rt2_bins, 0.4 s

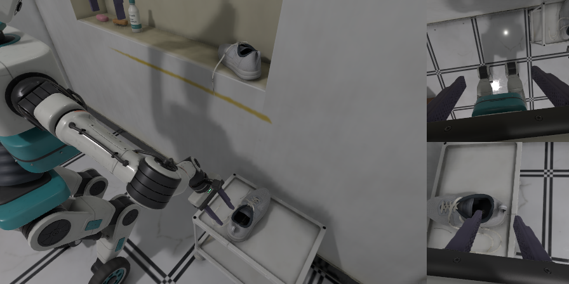R 326 -567 564, 20 -48 -86, -97 2 -24, 62. L 371 -36 1159, 0 0 -100, 0 -100 0, 128. Camera -82 -806 1369, 59 44 -68, 61 -79 2

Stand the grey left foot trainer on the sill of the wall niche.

0 131 122 116 128 128 128 132 128 128 128 128 128 128 0
